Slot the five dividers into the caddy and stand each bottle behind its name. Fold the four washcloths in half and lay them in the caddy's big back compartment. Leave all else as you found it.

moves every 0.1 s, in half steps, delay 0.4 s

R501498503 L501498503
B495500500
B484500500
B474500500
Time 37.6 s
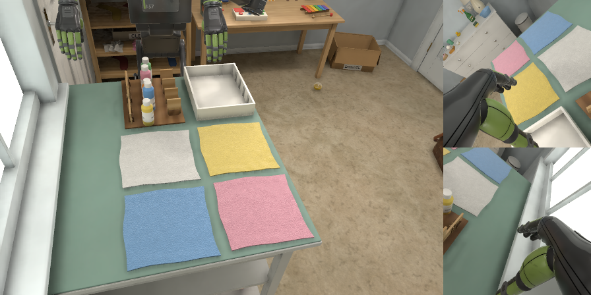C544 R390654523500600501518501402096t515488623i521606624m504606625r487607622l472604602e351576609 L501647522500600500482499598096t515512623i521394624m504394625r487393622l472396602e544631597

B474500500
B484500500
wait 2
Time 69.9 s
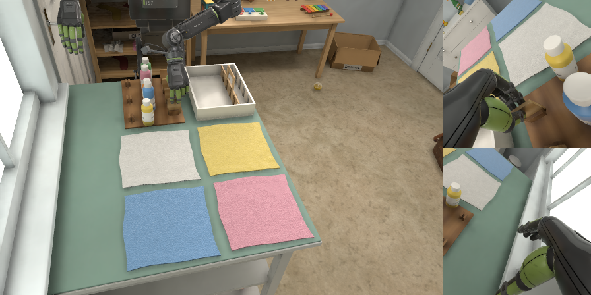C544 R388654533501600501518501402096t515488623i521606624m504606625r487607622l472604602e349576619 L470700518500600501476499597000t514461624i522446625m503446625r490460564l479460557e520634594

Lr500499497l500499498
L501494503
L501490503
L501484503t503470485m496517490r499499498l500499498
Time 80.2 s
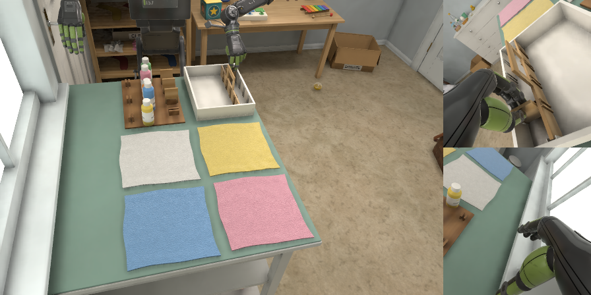C544 R388654533500600501518501402096t515488623i521606624m504606625r487607622l472604602e349577618 L527700583503600493470508595002t514462624i525446625m506445626r490457556l478458551e574637661

Lm501499500l500501503
Lr500500504l500500503
L499494502i499499500r500500502l500500502
L499480502r500500502
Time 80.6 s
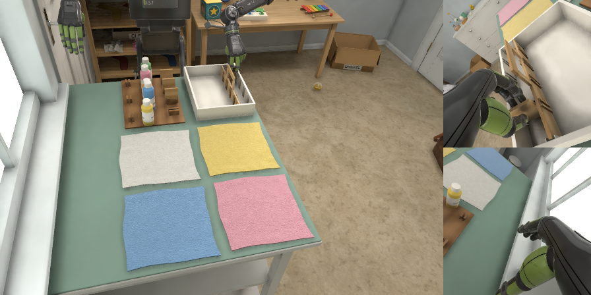C544 R388654533500600501518501402096t515488623i521606624m504606625r487607622l472604602e349577618 L527700583503600493470507595019t514470624i525437625m505436625r490459559l478459554e573637661

L502464501t500501500m500499500
L502456501r500500502l501500501
L499454502t500502500i500499500
L499448502t500501500
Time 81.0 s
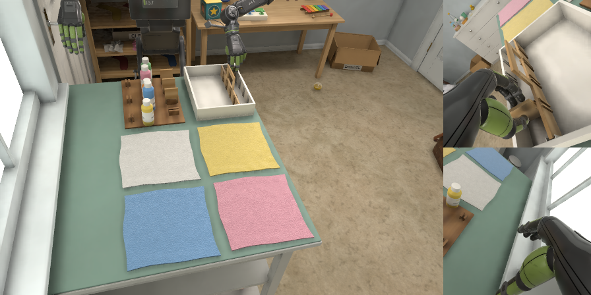C544 R388654533500600501518501402096t515488623i521606624m504606625r487607622l472604602e349577618 L527700583503600493470507595021t515471624i524435625m506435625r490459564l478460558e574637661

L500440500t500501500i500498500m500499500
L500438500t500501500
L499442502
L499464502
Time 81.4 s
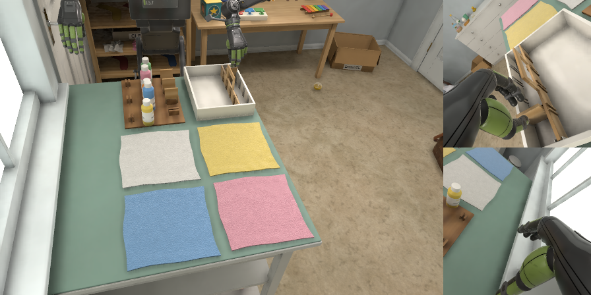C544 R388654533500600501518501402096t515488623i521606624m504606625r487607622l472604602e349577618 L527692583503600493470508595023t515472624i523434625m506434625r490459566l479460559e574636663

L499486502
hold
hold
L486498493m500499500
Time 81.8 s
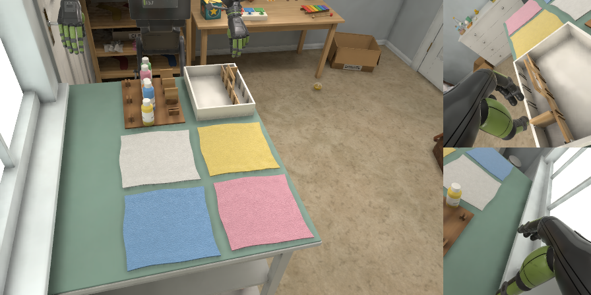C544 R388654533500600501518501402096t515488623i521606624m504606625r487607622l472604602e349577618 L528679583503600493470508595026t515473624i523432625m506433625r490459566l479460559e574633664

L472496483t500501500
L455494473e490470439
L445494465i500499500
L439494463
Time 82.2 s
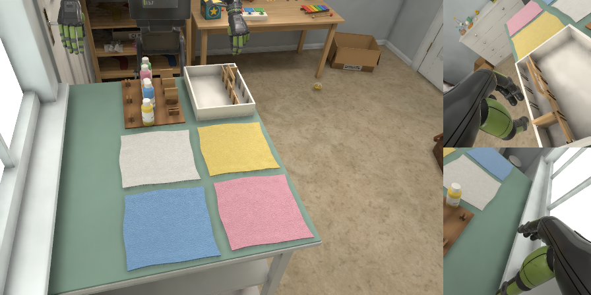C544 R388654533500600501518501402096t515488623i521606624m504606625r487607622l472604602e349577618 L527678583503600493470508595026t515474624i523432625m506433625r490459566l479460559e573632662

L437496462
L438496460
L439498456e462478422
L443504453502502501500e458480427
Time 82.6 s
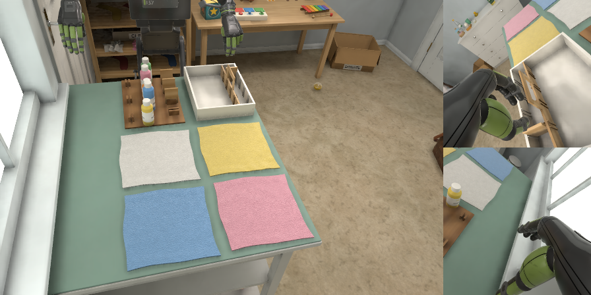C544 R388654533500600501518501402096t515488623i521606624m504606625r487607622l472604602e349576618 L519677577503600493470508595027t515474624i523432625m506432625r490459566l479460559e571628651

L441506451502504501500m500499500
L441506451501504503500
L441506451501502503500
L442508449504502501500
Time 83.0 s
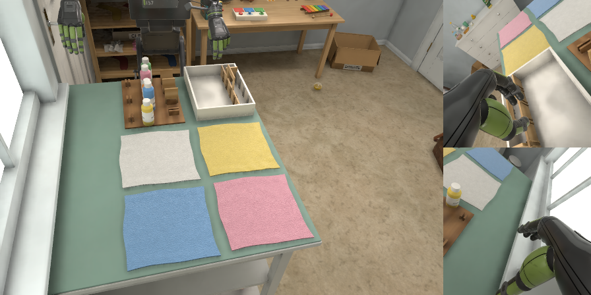C544 R388654533500600501518501402096t515488623i521606624m504606625r487607622l472604602e349576618 L504677567503600494470507595028t515474624i523431625m506432625r490459566l479460559e561622629

L442506449504504501500e444498443
L442506449e444496450
L441506451501502503500t500501500
L441508451501504503500
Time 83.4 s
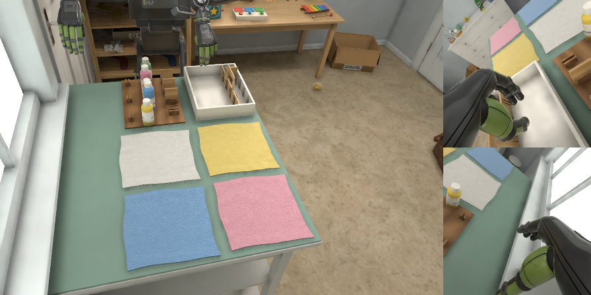C544 R388654533500600501518501402096t515488623i521606624m504606625r487607622l472604602e349576618 L493679557502600496472504596028t515474624i523431625m506431625r490459566l479460559e553621618

L445506452501504503500
L453510459
L462512471
L471516485500502500500
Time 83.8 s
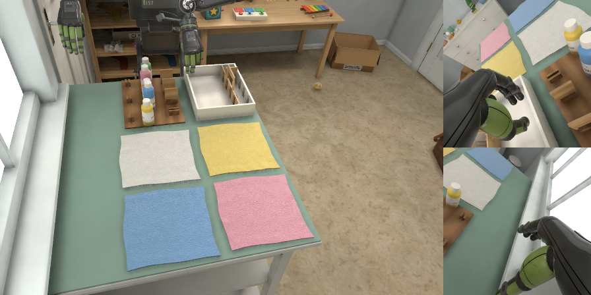C544 R388654533500600501518501402096t515488623i521606624m504606625r487607622l472604602e349576618 L480681546501600499474501597028t515475624i523431625m506431625r490459566l479460559e541621607

L482518496
L489516500e488504493
L493512502
hold
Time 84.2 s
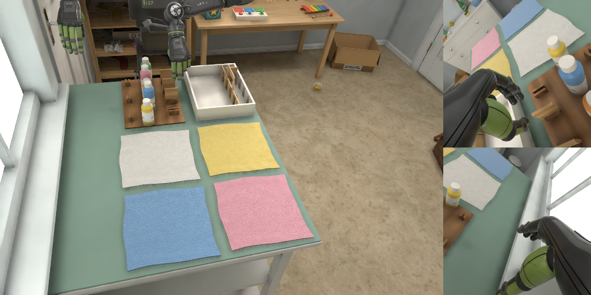C544 R388654533500600501518501402096t515488623i521606624m504606625r487607622l472604602e349576619 L469684536500600500476500597029t515475624i523431625m506431625r490459566l479460559e530624599

hold
L502498501
hold
Li500499500m500501500
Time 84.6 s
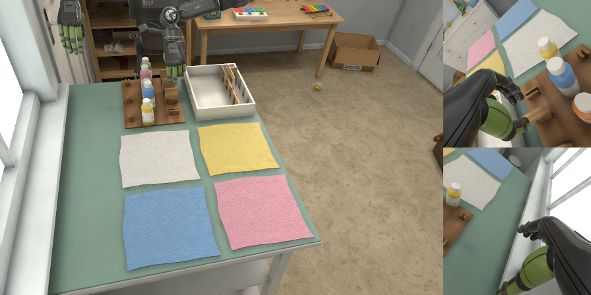C544 R388654533501600501518501402096t515488623i521606624m504606625r487607622l472604602e349576619 L466688535500600501477499597029t515475624i523431625m506431625r490459566l479460559e526625598

L501506503t501495499i500501500m500503499r500500499
L501514503t500497500i500503500m500503500r500501500
L501524503t501494499i500503500m500503499r500500499
L501532503t500499501i500503500m500502500r500501500
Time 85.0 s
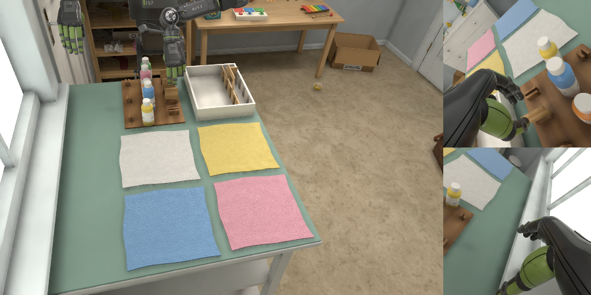C544 R388654533501600501518501402096t515488623i521606624m504606625r487607622l472604602e349576619 L466688535500600501477499597029t515475624i523431625m506431625r490459566l479460559e526626597

L501536503t500496499m500503499r500500499
L501534503t500501501m500500501r500500501
L501528503t500495499i500503500m500502500r500500499
L501520503t500503501i500499501m500499501r500500501
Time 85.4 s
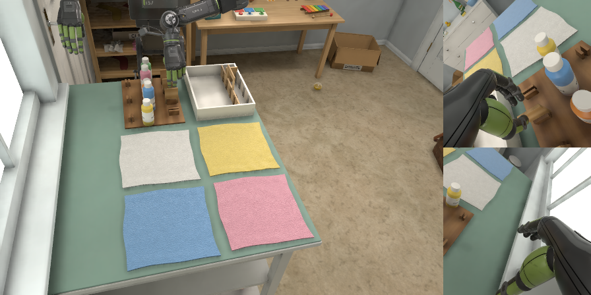C544 R388654533501600501518501402096t515488623i521606624m504606625r487607622l472604602e349576619 L466692535500600501477499597022t515471624i523434625m506435625r490460566l479460559e526628597

Lt500502500i500500501
Lt500503501i500499500
hold
Lt500496500i500507499m500505499
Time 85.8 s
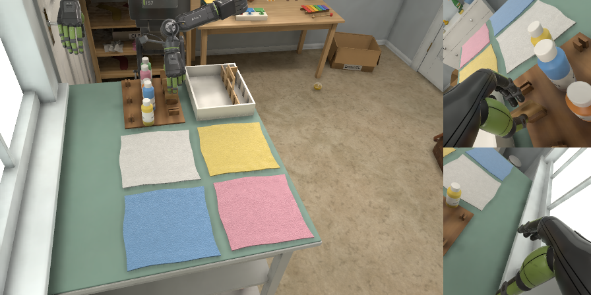C544 R388654533501600501518501402096t515488623i521606624m504606625r487607622l472604602e349576619 L466699535500600501476499597017t515468624i523436625m506436625r490460566l479460559e526632596

Lt500494500i500505500m500506500
Li500505500
Lt500496500i500505500m500505500
Lt500496500i500505500m500505500
Lt500496500i500505500m500505500
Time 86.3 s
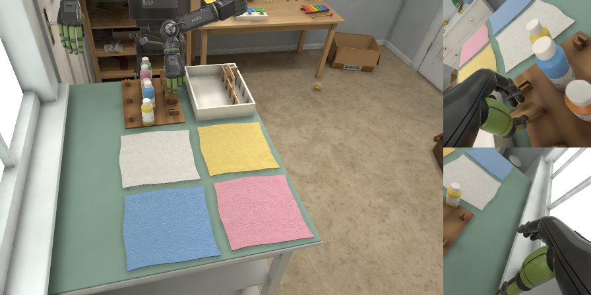C544 R388654533501600501518501402096t515488623i521606624m504606625r487607622l472604602e349576619 L466700535500600501476499597016t515470624i524438625m506438625r490460567l479460559e526633596

Lt500495500i500505500m500505500
Lt500495499i500503499m500502499r500500499
Lt502483493i498508496m500507495r500500497l500500498
Lt503472486i497513493m499512492
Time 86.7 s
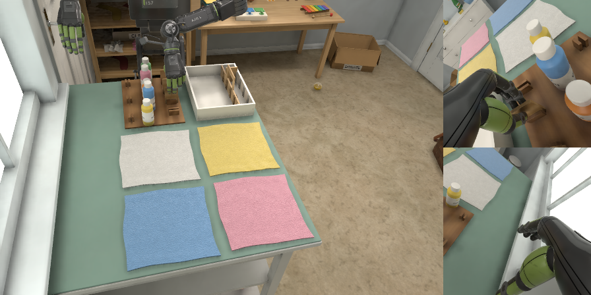C544 R388654533501600501518501402096t515488623i521606624m504606625r487607622l472604602e349576619 L466700535500600501476499597006t515465624i524444626m506443625r490460567l479460559e526633596

Lt504469484i496515493m499514492r500500497l500500497
Lm499515492r500500497
L501498503t503471486i496515493r500500497l501499498
Li497516493r500500497l501499498
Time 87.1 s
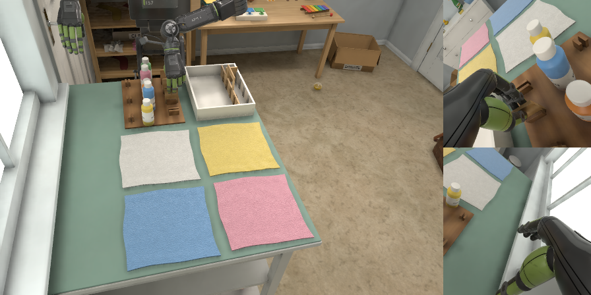C544 R388654533501600501518501402096t515488623i521606624m504606625r487607622l472604602e349576619 L466700535500600501476499597001t515462624i524446625m507446625r490460565l479460558e526633596

Lt505471486r500500497l500499498
hold
L503494503r500499497l500500498
L503488503
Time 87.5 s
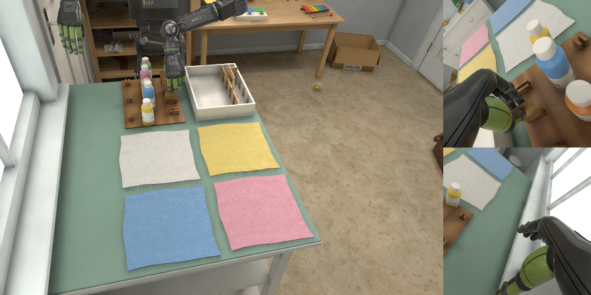C544 R388654533501600501518501402096t515488623i521606624m504606625r487607622l472604602e349576619 L465700535500600500477500597000t514461624i523446625m501446624r490460561l479460555e526633596

L501480503t504471486l500499498e499482502
L501472503
L501466503m504515492r499499499
L505462504
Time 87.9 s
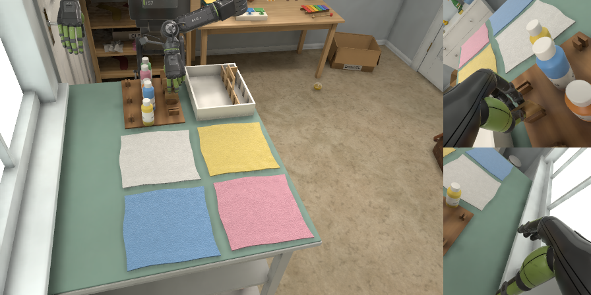C544 R388654533501600501518501402096t515488623i521606624m504606625r487607622l472604602e349576619 L466700535500600500477499597000t514461624i523446625m501446625r490460559l479459553e526633596

L509458503
L511454504t502471486i497517493m500513493r500498499l500500499
L511454504
L515454506
